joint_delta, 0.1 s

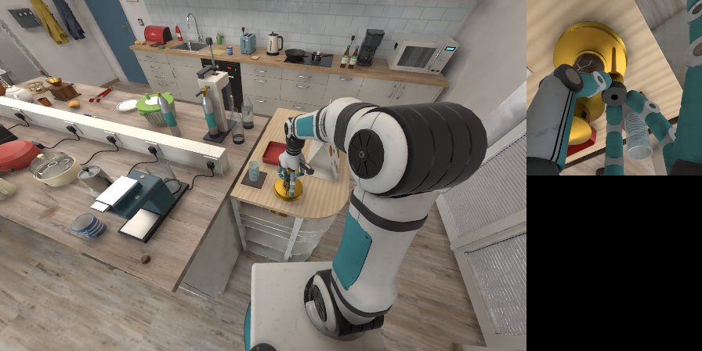R joints -7 12 114 0 54 -63, 520 57 180, 0 -1 -100, 34 94 -1, 22, tips 0 -19 147, 94 -31 143, 12 15 147, -11 16 147, -96 -31 141. Torso joints 735. Base. Camera 20 185 777, 65 -2 -76, -2 -100 0

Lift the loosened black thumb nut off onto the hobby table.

R500499498500503502485t500505497i500500500m497495498r503496497l503501502 B500500500
